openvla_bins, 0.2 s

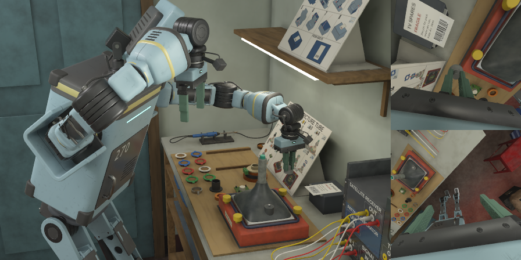R -7 -52 1312, 2 94 34, -34 33 -88, 110. L 352 139 1867, 2 94 34, -90 16 -40, 14. Base. Camera 926, -2 -94 -34

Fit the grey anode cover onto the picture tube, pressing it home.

128 128 128 128 128 128 255 127 120 93 129 142 133 0 128 128 128
